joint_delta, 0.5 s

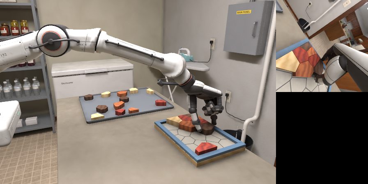R joints 18 67 42 -3 34 -48, 915 -267 894, 7 -34 -94, 98 19 1, 44, tips 21 21 177, 21 111 179, 9 62 105, -14 58 92, -30 56 82. Torso joints 554. Base. Camera 382 -844 1283, 35 88 -32, 93 -38 -2

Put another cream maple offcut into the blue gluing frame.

R487461538491504524493t500504499i500496499m500500500r500499501l500500502 B500500500
